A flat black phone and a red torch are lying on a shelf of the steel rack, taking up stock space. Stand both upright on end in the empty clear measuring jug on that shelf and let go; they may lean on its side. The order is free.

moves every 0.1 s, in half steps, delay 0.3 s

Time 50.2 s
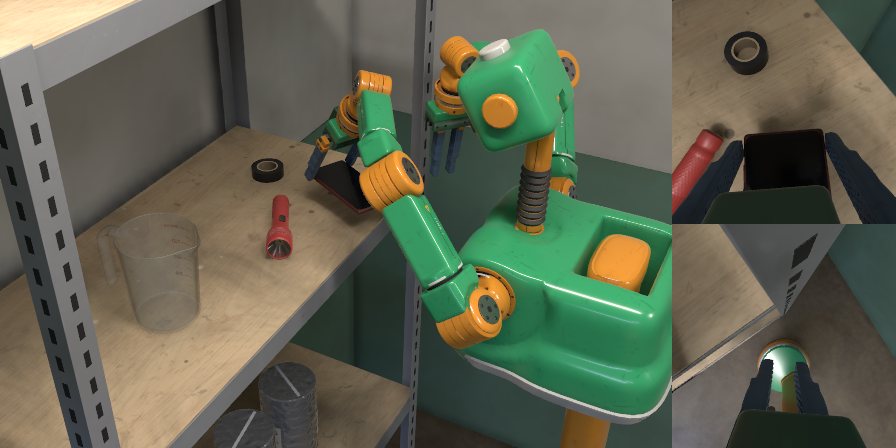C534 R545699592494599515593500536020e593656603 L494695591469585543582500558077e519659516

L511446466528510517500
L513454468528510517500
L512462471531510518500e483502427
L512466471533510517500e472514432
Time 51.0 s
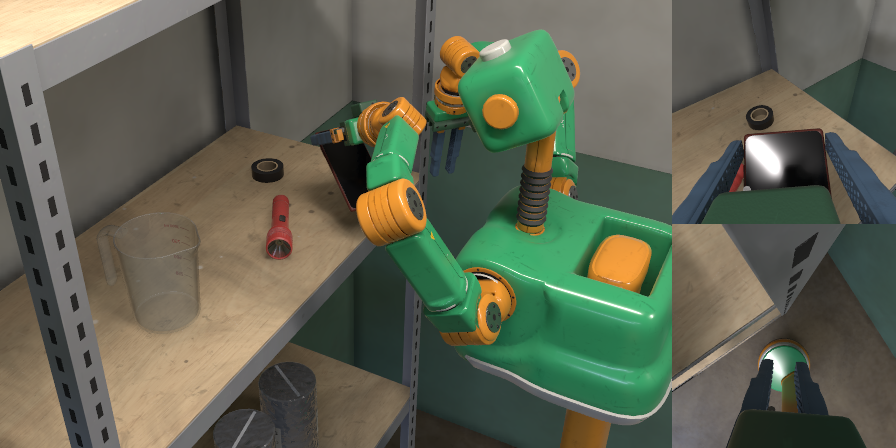C534 R545699591494599515593500536020e593657603 L498672579459544580589500545077e516652480

L505492490e485516488
L505498497503500501500
L504500499501500502500
hold
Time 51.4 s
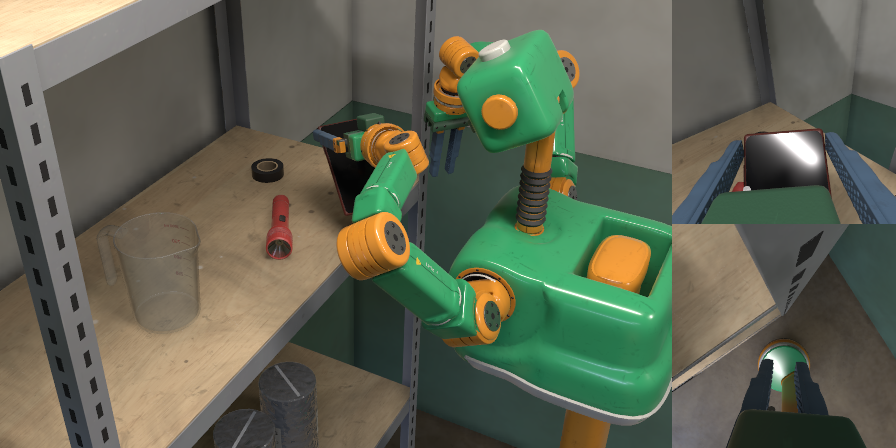C534 R545699591494599515593500536020e593656603 L499669575460528587591500541077e511656474

hold
hold
hold
hold
L503498498
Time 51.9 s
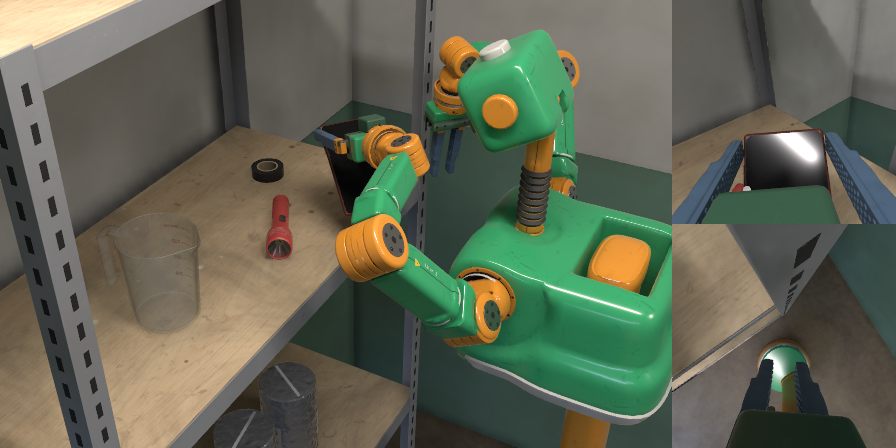C534 R545699591494599515593500536020e592656603 L499669575460528587591500541077e511657473

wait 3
L490490488501496502500
L472480475503490505500
L454468463505484508500
L439458451509480511500e491520475
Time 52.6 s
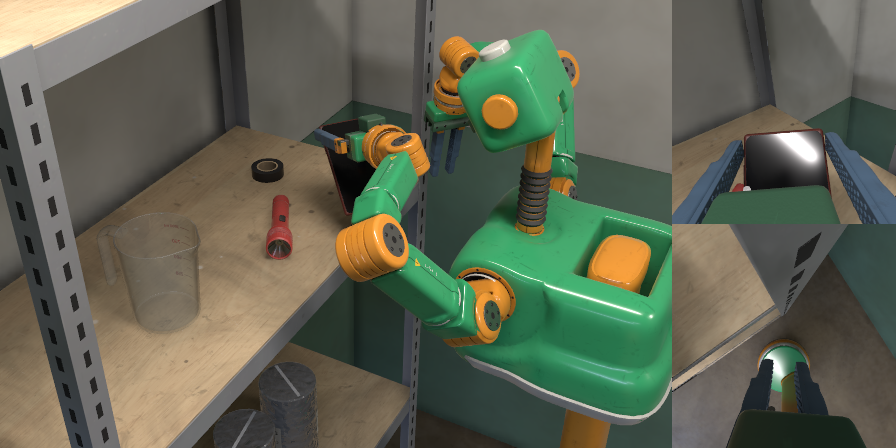C534 R545699592494599515593500536020e592656603 L498668574459527587591501542077e511657473

L430452443513476513500
L423450438513474513500
L422448436513472513500
L427448436513472513500
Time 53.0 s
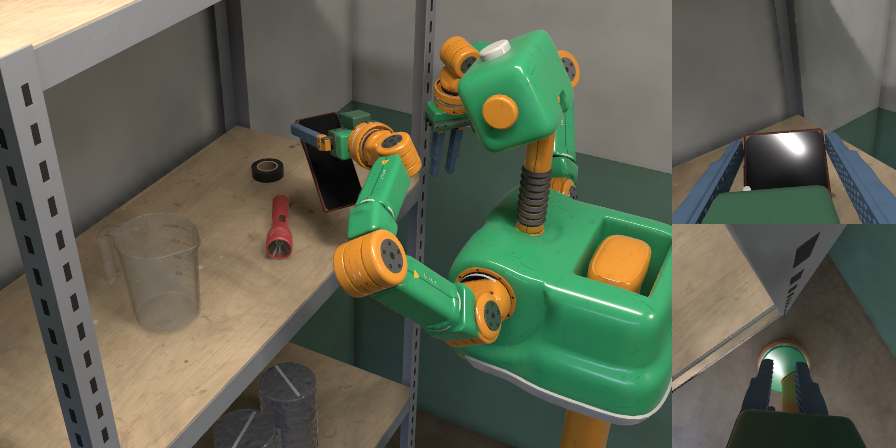C534 R545699591494599515593500536020e593657603 L486660565446518582584504554077e509661467

L429446434513474513500
L429446432513474513500
L431446431514474515500
L432446429513474516500
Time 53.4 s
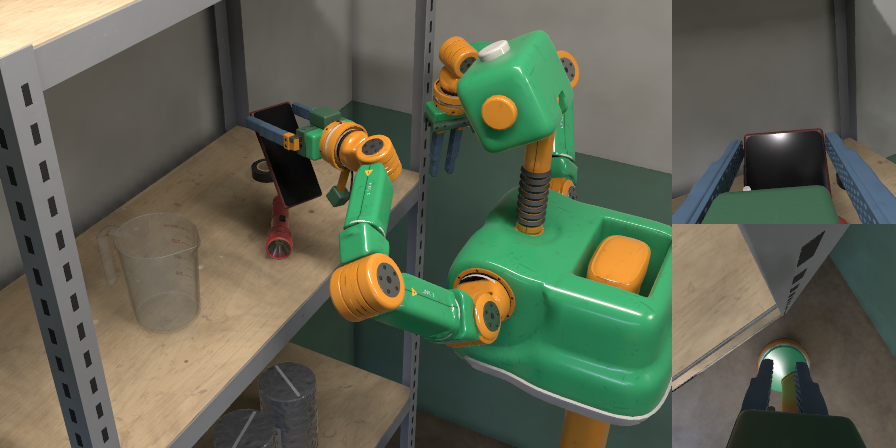C534 R545699591494599515593500536020e593657603 L469649551430506571572506570077e509665461

L431450428512474514500
L432456425513472513500
L431462423513474513500
L431470423512476511500
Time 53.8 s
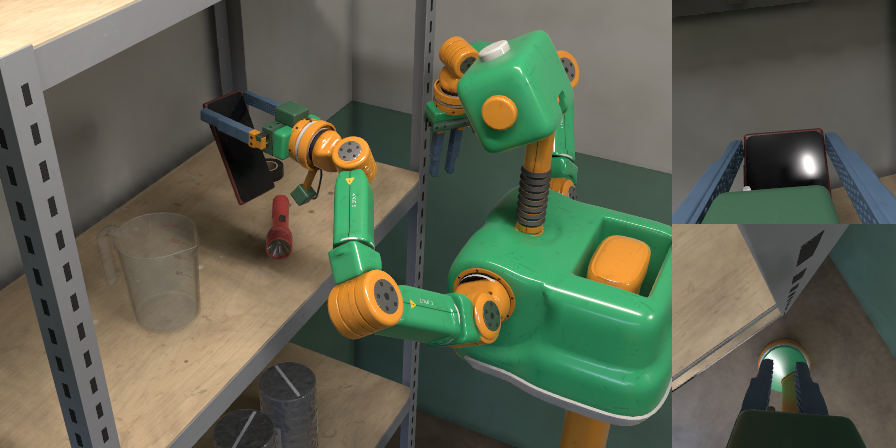C534 R545699591494599515593500536020e593657603 L455639538420494559559507581077e509668459

L431486423512476511500
L436500427511478510500e495520489
L448508443509486506500
L465510461507490503500
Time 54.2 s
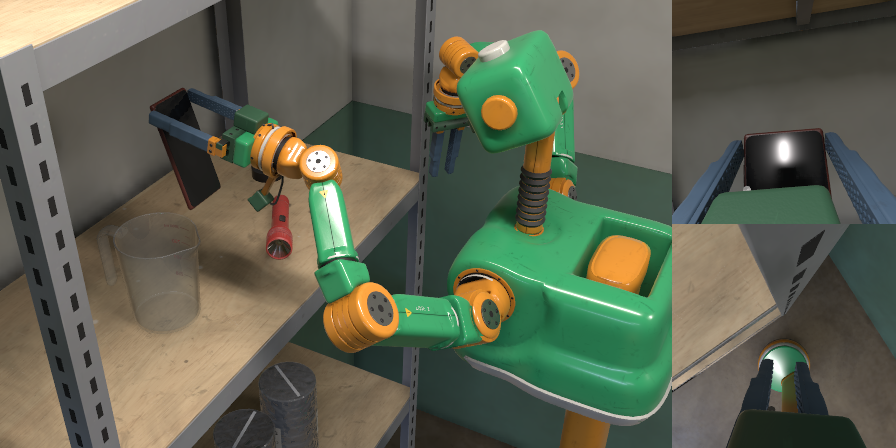C534 R545699591494599515593500536020e593657603 L438632522411482543543504590077e507672457

L484506479
hold
hold
hold
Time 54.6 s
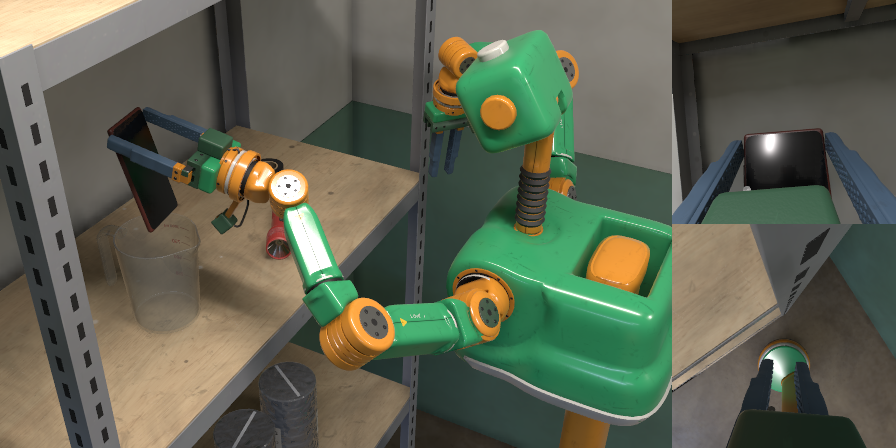C534 R544699591494599516593500536020e593656603 L427634510408476532533500594077e506676455

hold
hold
L504498502
L507498503
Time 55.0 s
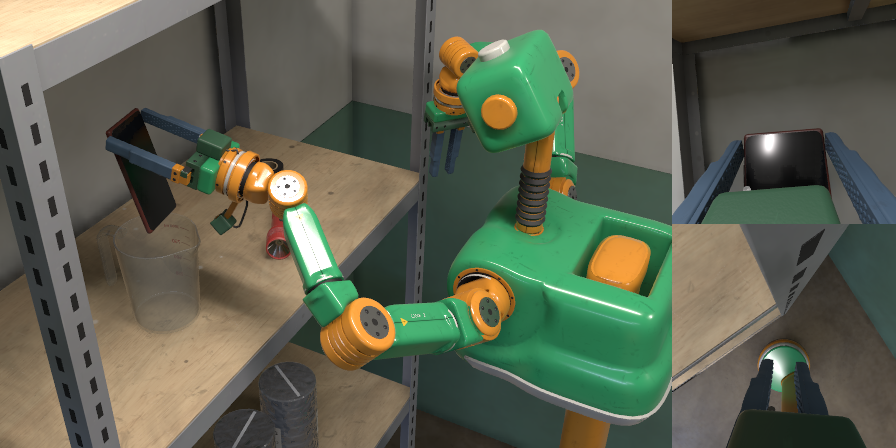C534 R545699591494599516593500536020e593656603 L427634510408476532533500594077e506676455

L507498503
hold
hold
hold
L504516502
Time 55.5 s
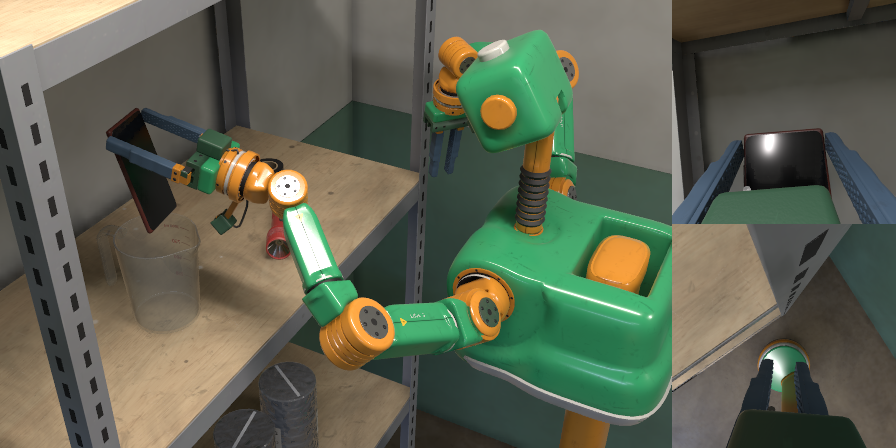C534 R545699591494599516593500536020e593656603 L428634511408476532533500594077e506676455

L504534502501500502500
L503548501
L502558503
L502562503500500500500
L503562501
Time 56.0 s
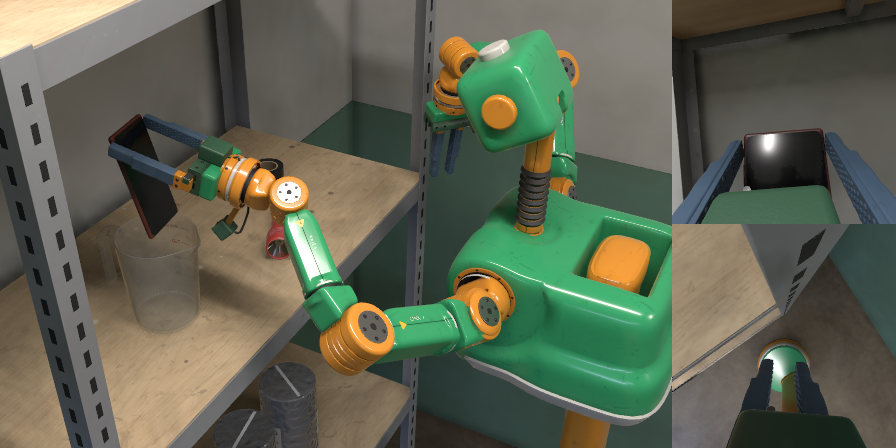C534 R545699591494599516593500536020e593656603 L428638511409475532533500594077e506678454

L503562501
L504562502
L504560502
L503556501
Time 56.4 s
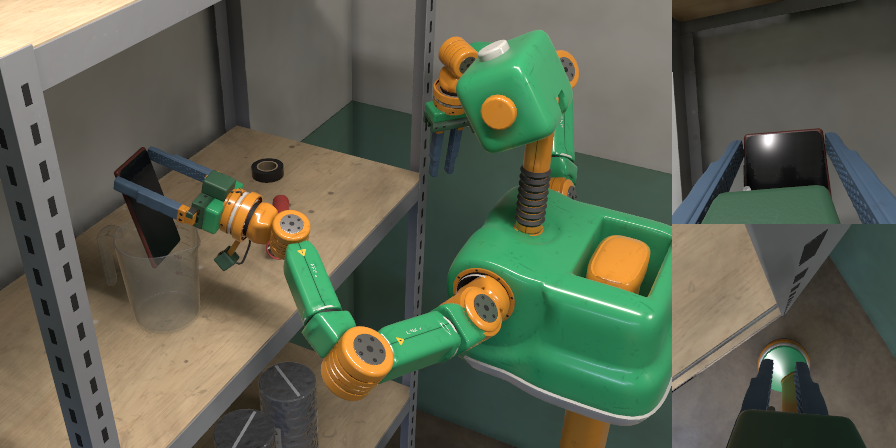C534 R545699591494599515593500536020e593656603 L428654511409475532533500594077e506687450

L503544501
L504530502
L504516502
hold
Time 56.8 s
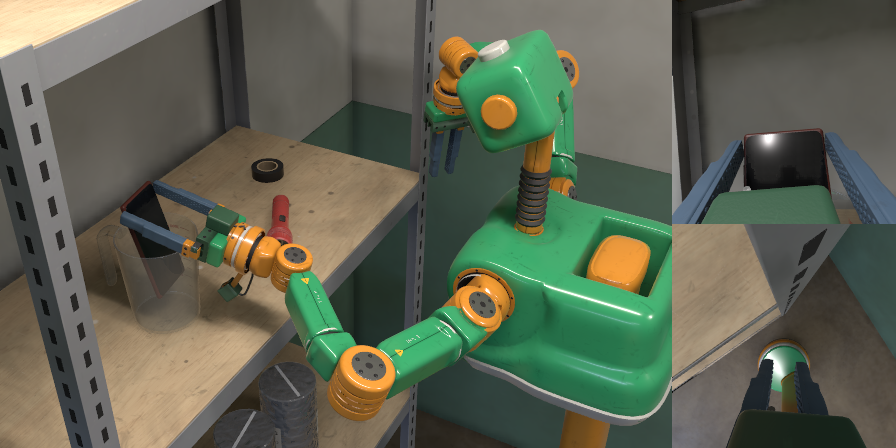C534 R545699591494599515593500536020e593656603 L428667511409475532533500594077e507691448

L504498499
hold
L504498499501500502509
L507498500
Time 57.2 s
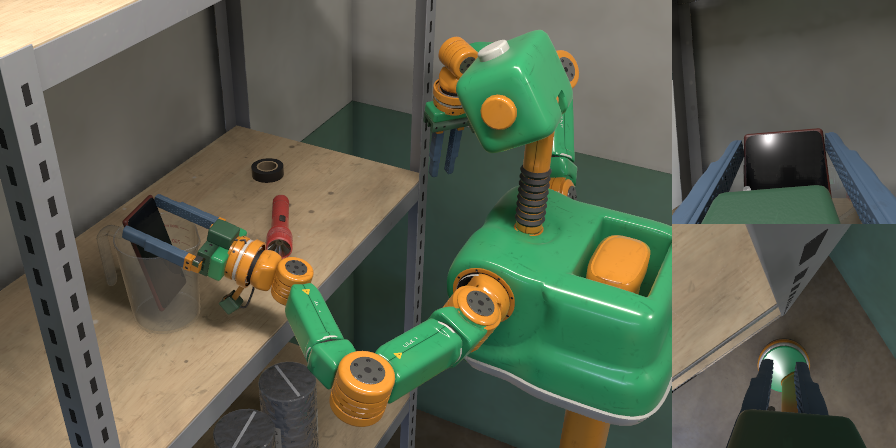C534 R545699591494599516593500536020e593656603 L428670511409475532533500594077e507692448

L509500499
L512498500
L515500497498500501500
L518500495
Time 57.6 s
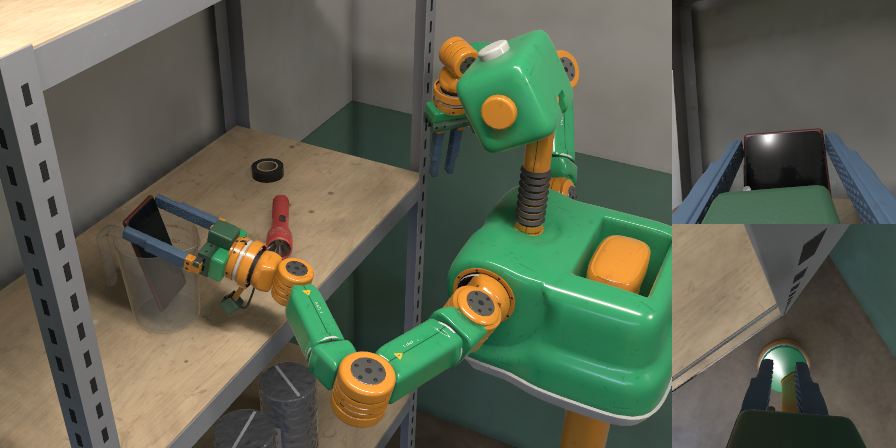C534 R545699591494599516593500536020e593656603 L428670511409475532533500594077e508692447

L518502495
L518502495
L518502495
L517502496
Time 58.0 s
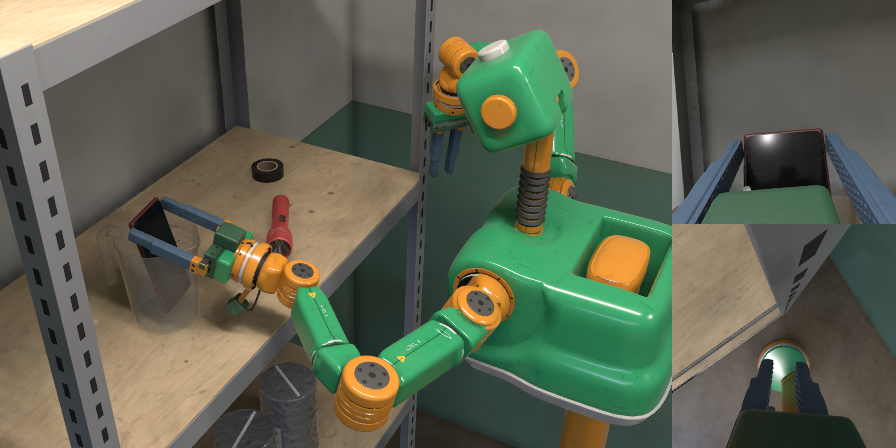C534 R545699591494599516593500536020e593656603 L430670510409475532533500594077e509693446

L515500497
hold
hold
hold
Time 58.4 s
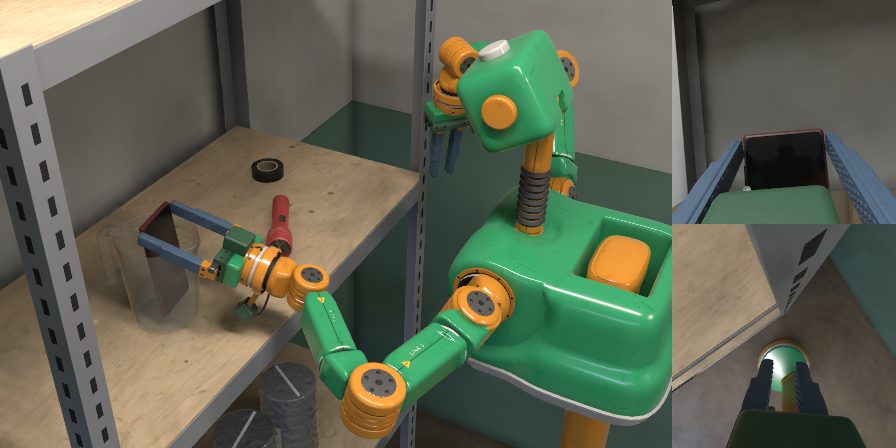C534 R545699591494599516593500536020e593656603 L434671509409475532533500594077e511694444

hold
L507500500499500498500
L511500498499500496500
L513500498499500496500
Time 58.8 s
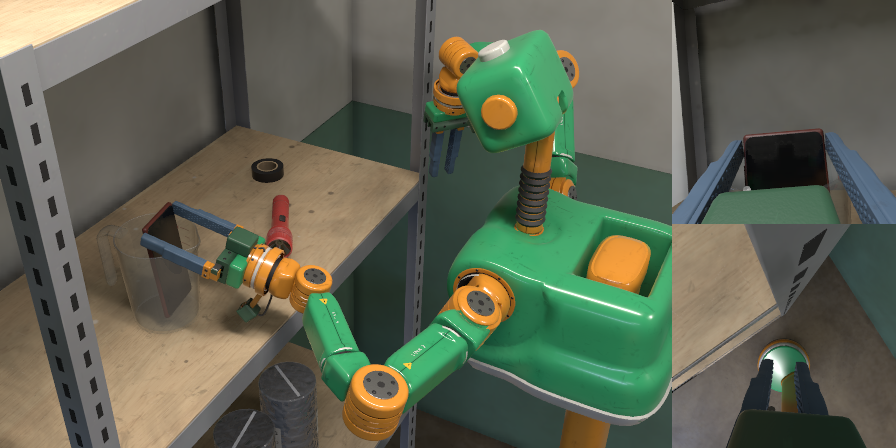C534 R545699591494599516593500536020e592656603 L434671509409475532533500594077e511694444

L513500498498500497500
L513500498498500494500
L513502498498500494500
L513502498498500494500
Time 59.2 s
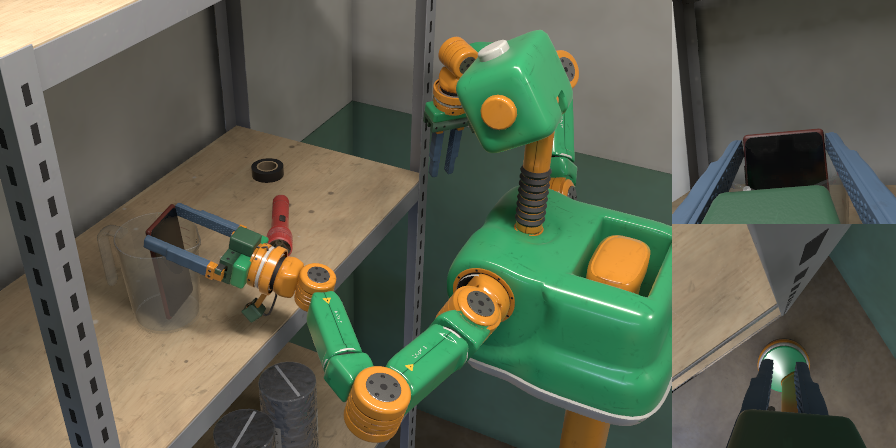C534 R545699591494599516593500536020e593656603 L436672508408478532533500594077e512695444

L512500497498500494500
L514500496498500494500
L515502497497500495500
L513502498497500495500
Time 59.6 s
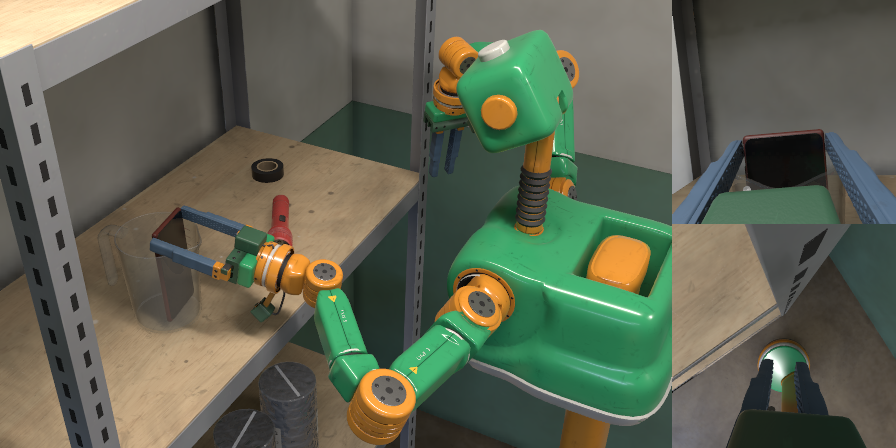C534 R545699591494599516593500536020e593656603 L438673507407484532533500594077e513695443

L511504498498500494500
L509506499498500494500
L506508498
L504508499
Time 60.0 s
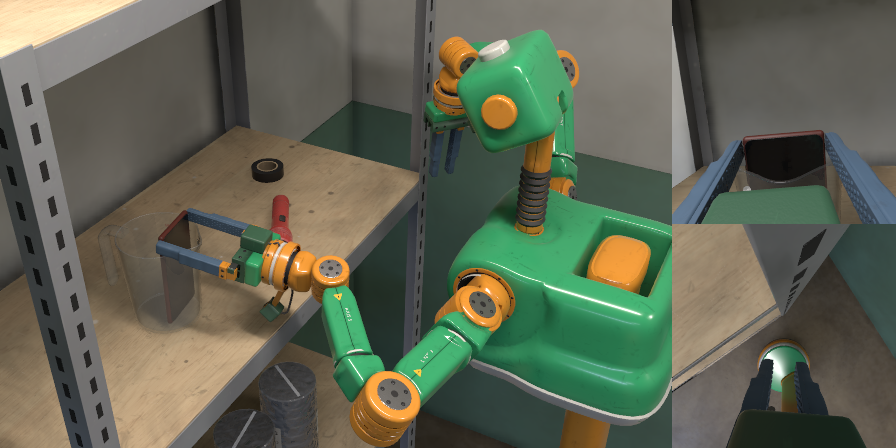C534 R545699591494599516593500536020e593656603 L440674507406489533533500594077e514695442

L503498501
hold
hold
hold
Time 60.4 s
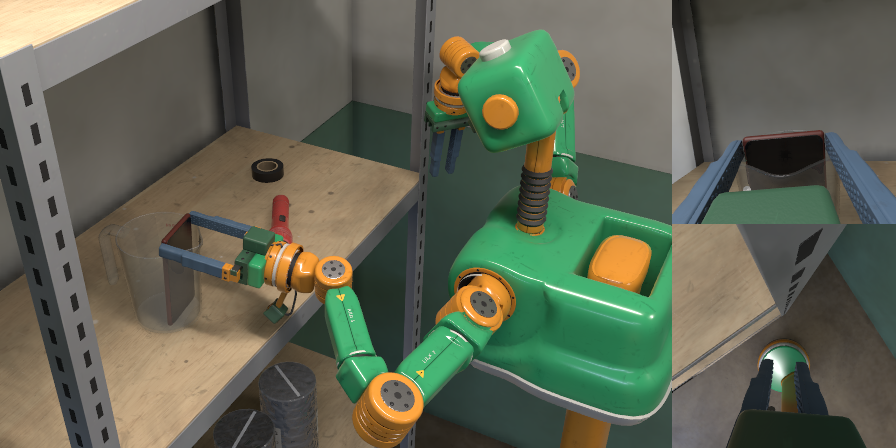C534 R545699591494599516593500536020e592656603 L441674507406491533533500594077e514695442

hold
L506498501
L506500501500500500510
hold
hold
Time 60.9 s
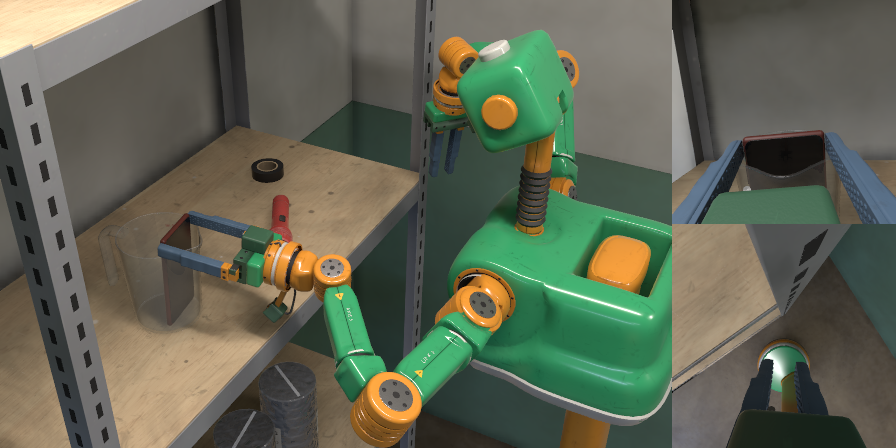C534 R545699591494599516593500536020e592656603 L440674507406491533533500594077e514695442

hold
hold
hold
L517488494
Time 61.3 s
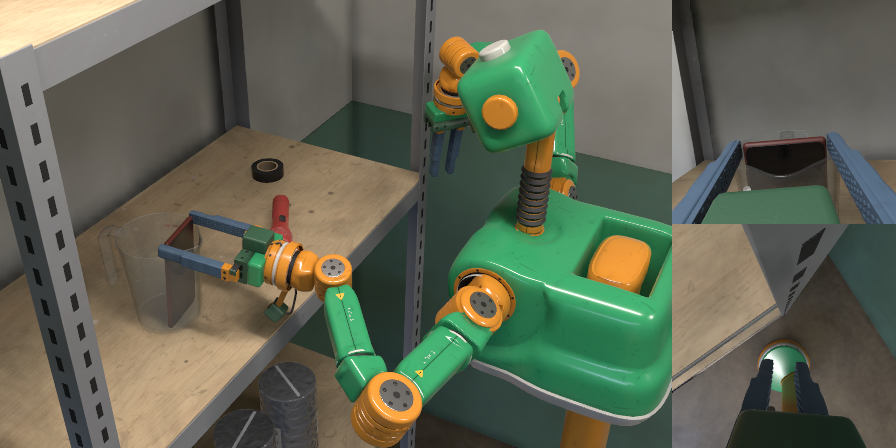C534 R545699591494599516593500536020e592656603 L441674507406491533533500594080e514695442

L533478493499500498500
L549470502492504495500
L556470516482510495500
L558480538472518490500
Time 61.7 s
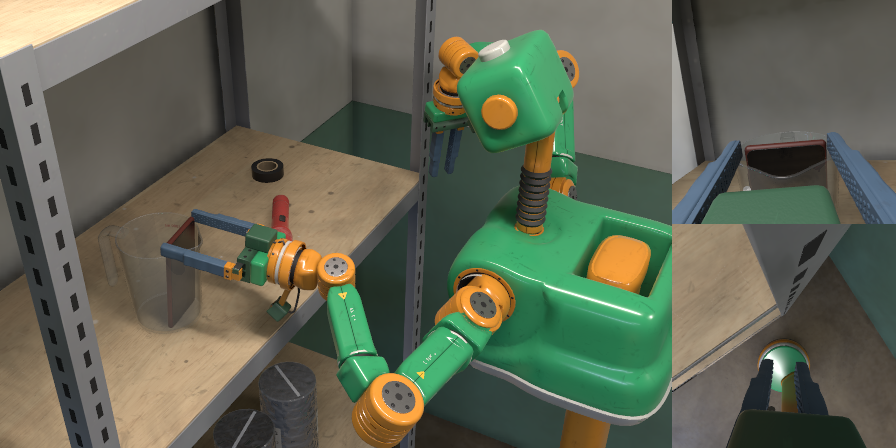C534 R545699591494599515593500536020e592656603 L443673506406491533533500594080e515695441

L556494557464526485500
L548508562459530481500
L542520561460532479500
L539528556465532475500
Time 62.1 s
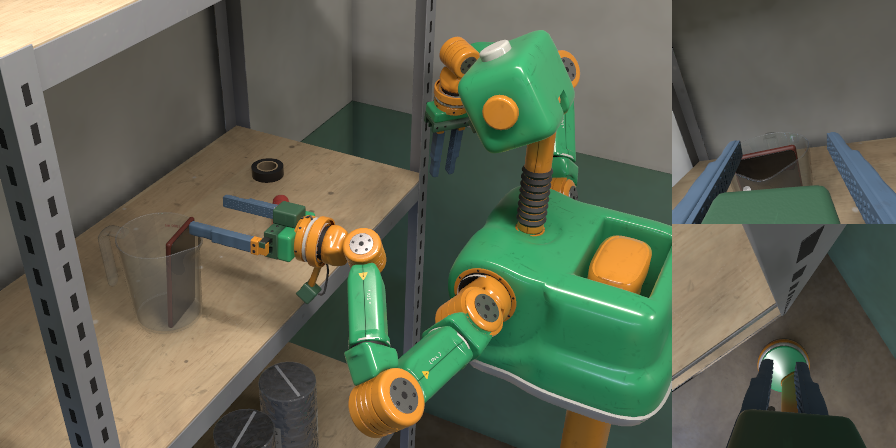C534 R545699591494599516593500536020e592656603 L455668513411507545545515588080e513691443

L536532551466532474500
L532536549468534473500
L529540548470534472500e484466534
L525542546473534473500
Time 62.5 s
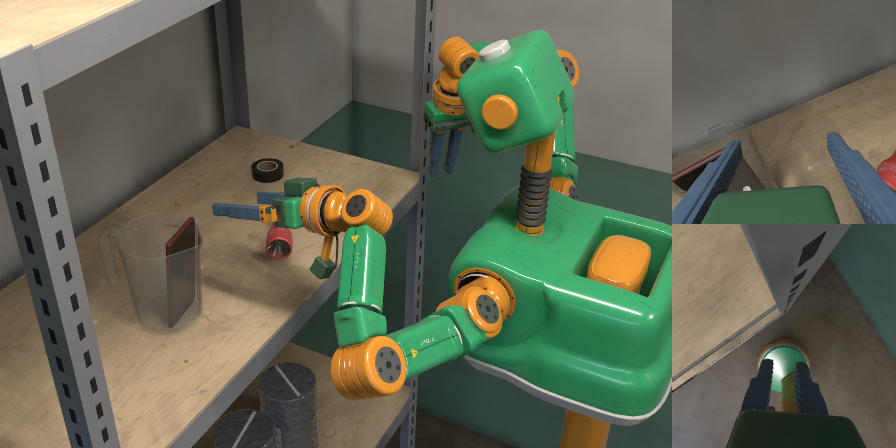C534 R545699591494599516593500536020e592656603 L463674525427536558568526569080e508682450

L524544544474534471500
L523548542474534471500
L523550542474536471500
L522552541474536471500
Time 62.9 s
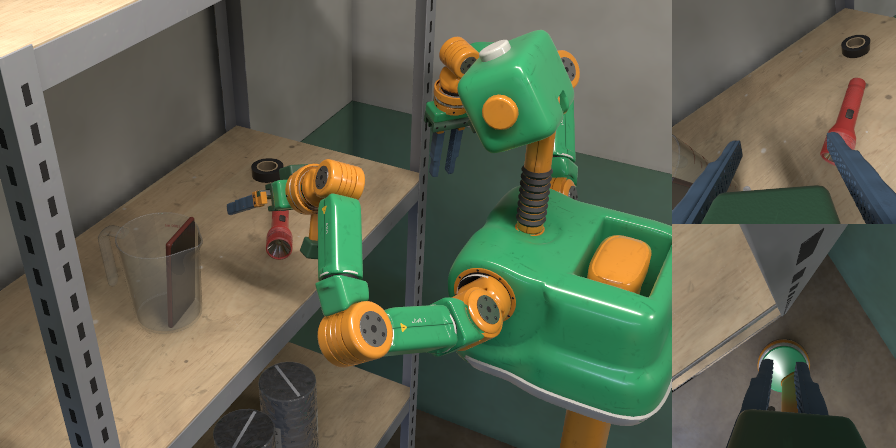C534 R545699591494599516593500536020e592656603 L468683535454563563588521543080e504676458

L520548537476532475500
L518540531482526480500
L516528521488520486500
L510514508494510494500
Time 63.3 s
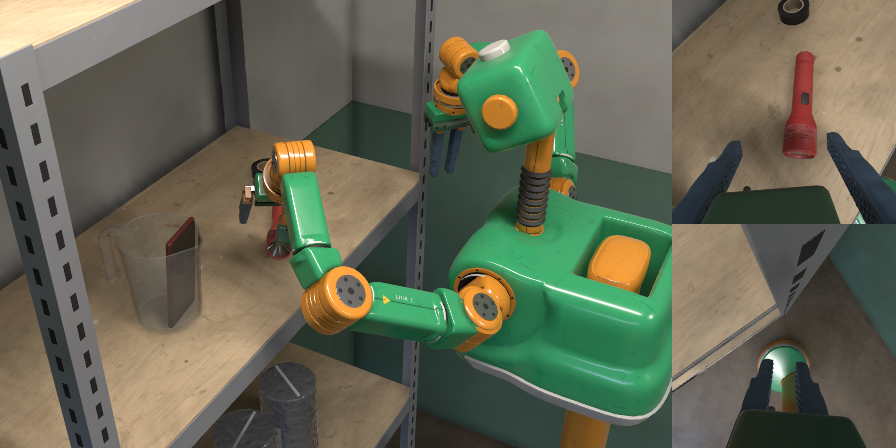C534 R545699591494599516593500536020e593656603 L472694545487581557599506514080e498673472

L504504499
hold
hold
hold
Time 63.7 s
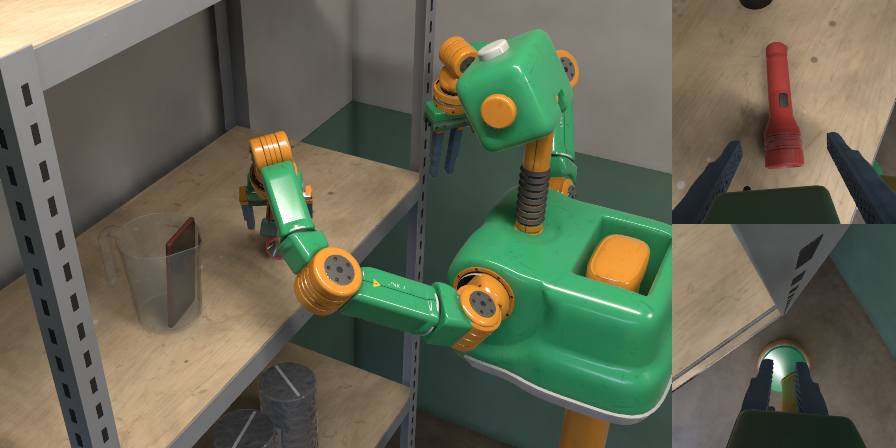C534 R545699592494599515593500536020e593656603 L474698548498585552600499505080e497673478

hold
L500500500
hold
L501500497
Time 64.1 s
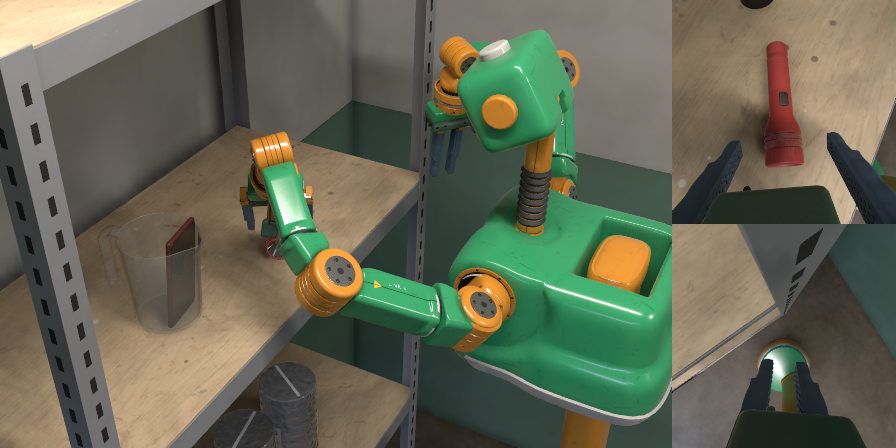C534 R545699591494599516593500536020e593656603 L474698547497585553600500505080e497673478

hold
hold
hold
L504516502500500500486
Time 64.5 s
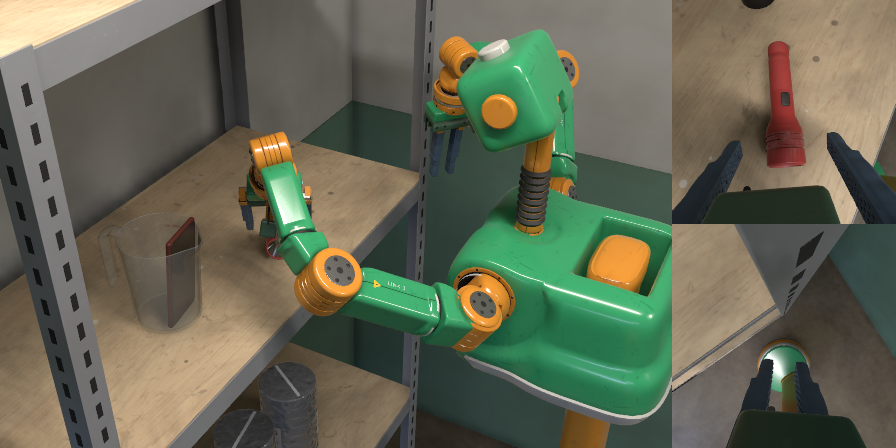C534 R545699591494599515593500536020e593656603 L474698547497585553600500505080e497674478

L503532505
L502538503
L502536499
L503528498
L502520496
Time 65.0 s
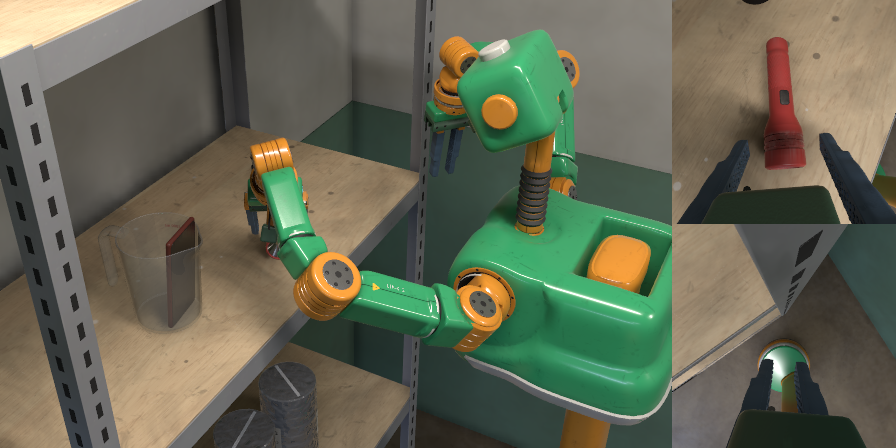C534 R545699591494599515593500536020e593656603 L474702548497585553600500505066e496675477

L503510498
L502504499
hold
hold
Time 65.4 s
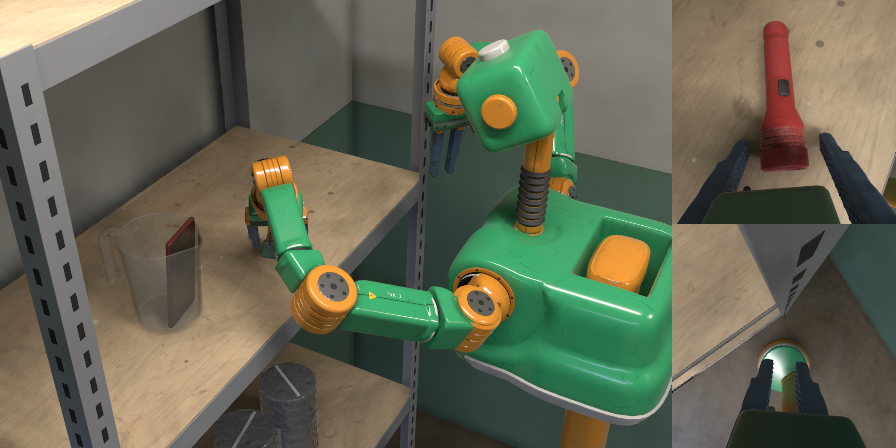C534 R545699591494599515593500536020e593656603 L474708548497585553600500505066e495679474

hold
hold
L503498498
L505498497
hold
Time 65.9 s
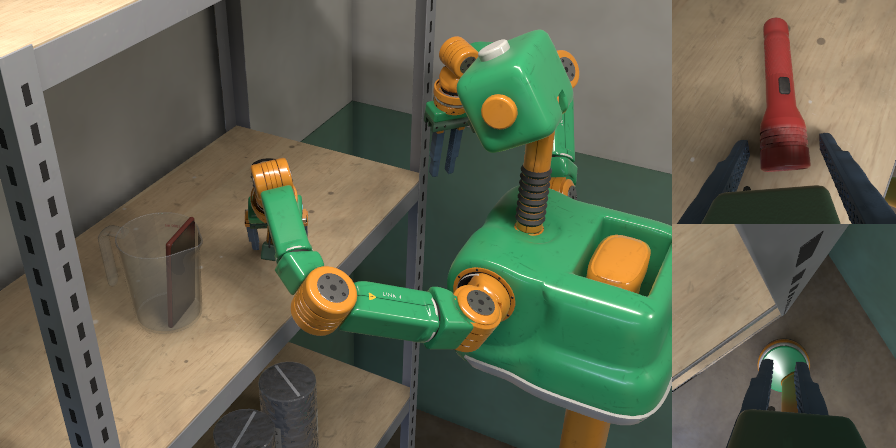C534 R545699591494599515593500536020e593656603 L474709548498585553600500505066e495679475

hold
hold
L503500501501500502465
hold
hold
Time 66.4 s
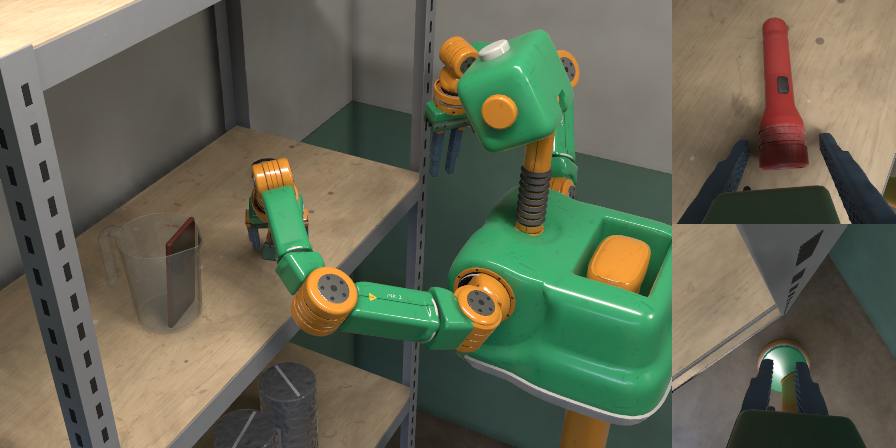C534 R545699591494599515593500536020e593656603 L474708548498585553600500505066e495679474

hold
hold
hold
L496488491500496500500
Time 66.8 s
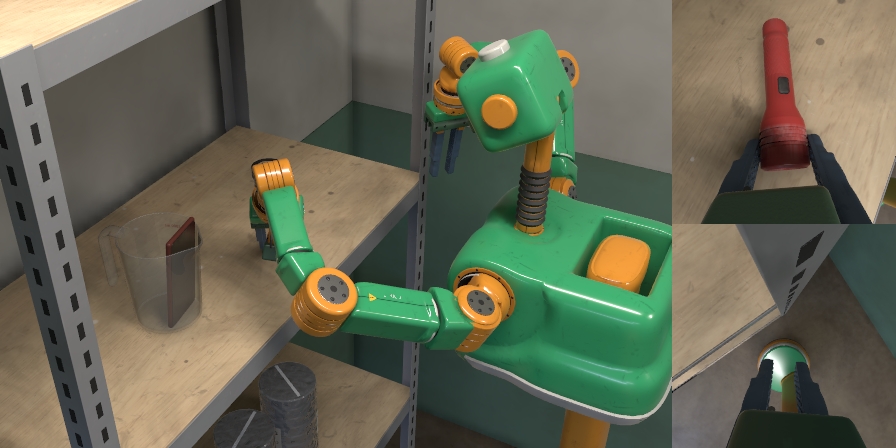C534 R545699591494599515593500536020e593656603 L474709548497585553600500505043e495679474

L488474482500490500500
L478460474500484500500
L472450468502482499500
L476452470503482501500e510476501
L483464478501486502500e510478501
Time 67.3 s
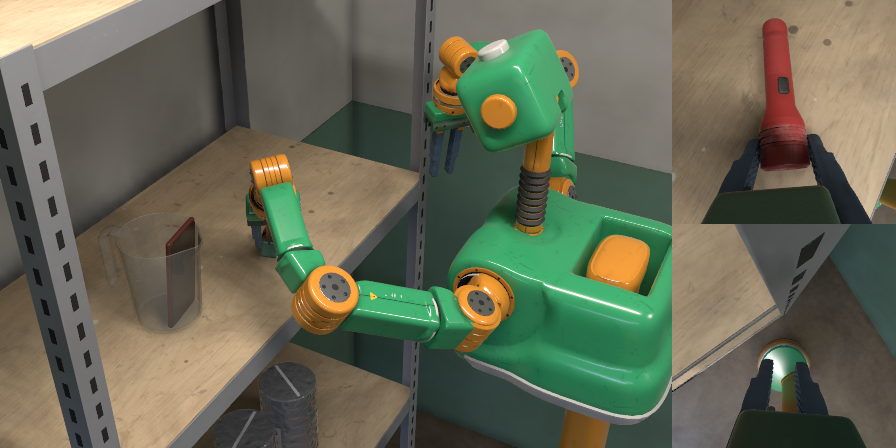C534 R545699591494599515593500536020e593656603 L472705546495585552599500510043e496678474

L492480488
L501492497501498502500
hold
hold
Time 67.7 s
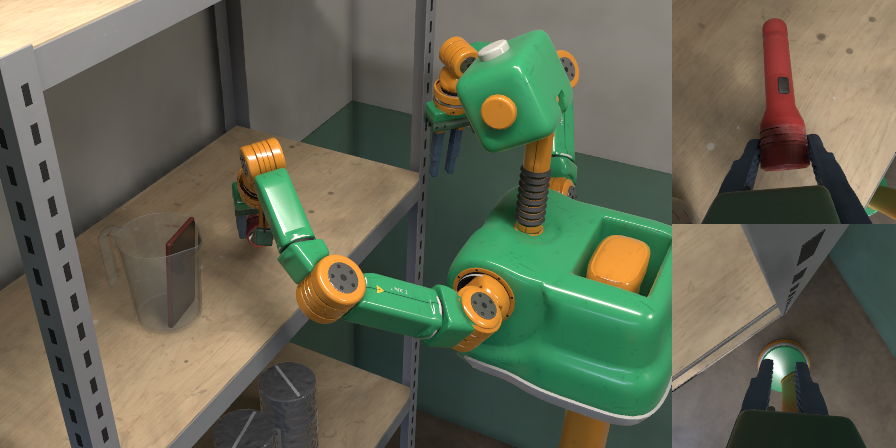C534 R545699591494599516593500536020e593656603 L466696540489585552598500521043e498673474

L497488492497504509500
L493476486490510521500
L489464483484516530500
L484456479479520538500
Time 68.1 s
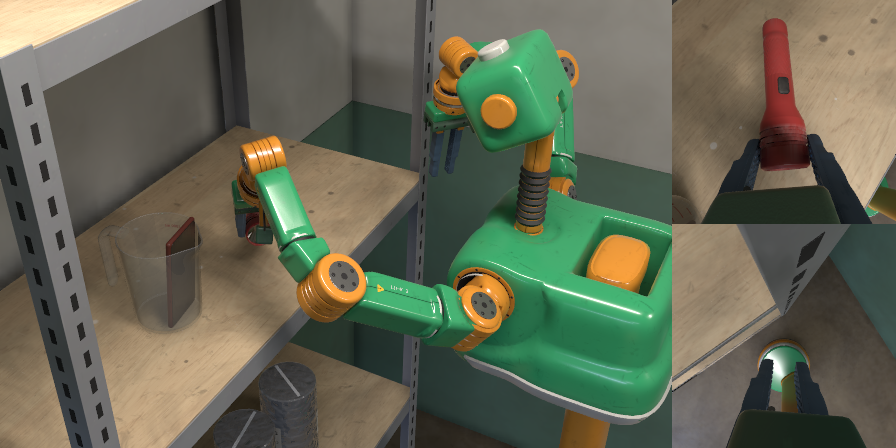C534 R545699591494599515593500536020e593656603 L466696540488585551598501521043e498673474

L482452476475522542500
L481452474474522544500
L481452474472522542500
L479450475471522540500
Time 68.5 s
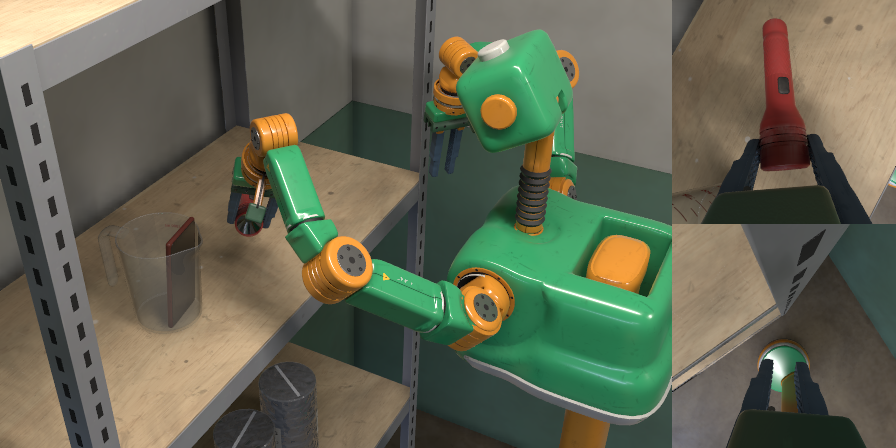C534 R545699591494599516593500536020e593656603 L462688536474587542596526506043e500668477

L479446475471522540500
L481444474471520540500
L482440476471520540500
L482438476470520541500
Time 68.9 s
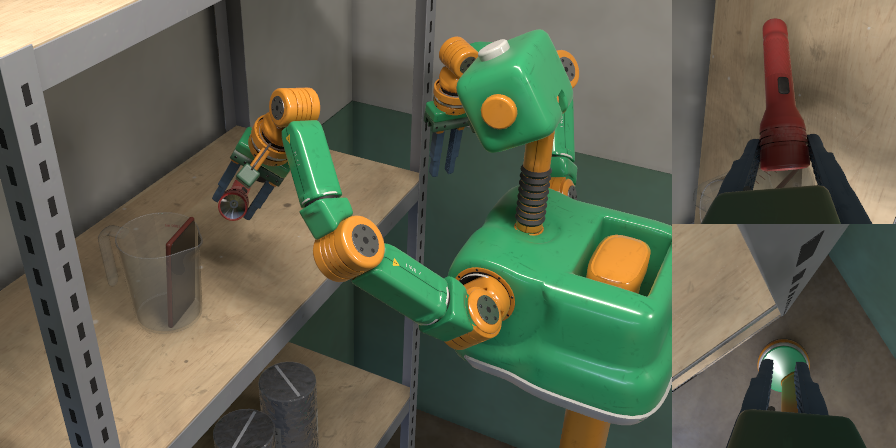C534 R545699591494599516593500536020e593656603 L457677530454584528583552481043e504662480

L482436476470520541500e521480499
L481432479470520539500
L482430480470518539500
L484430479467518541500
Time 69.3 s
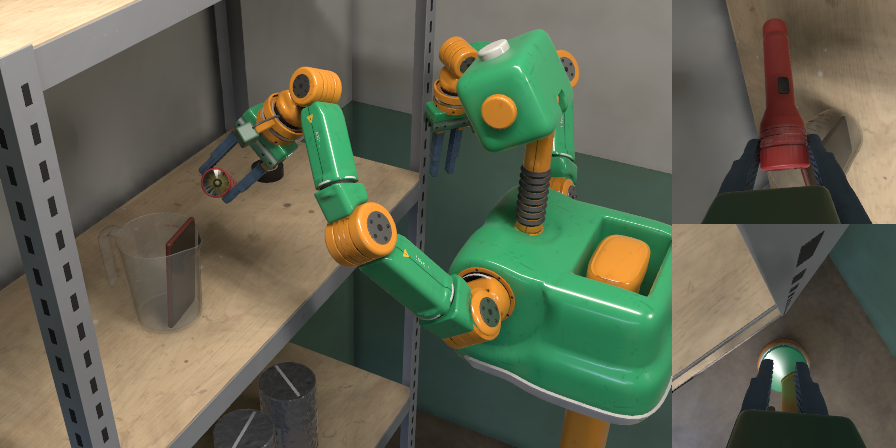C534 R545699591494599515593500536020e593656603 L452662524431571518556567452043e509656481

L484432479466518539500
L483436478465516537500
L483442478462514537500
L485448477459514532500
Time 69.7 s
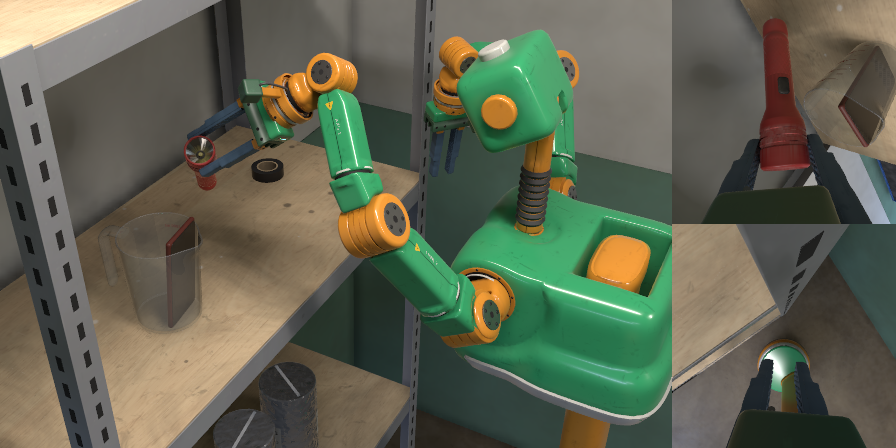C534 R545699591494599515593500536020e593656603 L447647520416553513529563428043e512654481

L486458478457512526500
L486472478455510522500
L485486477452510517500
L487498477452510510500e500502486
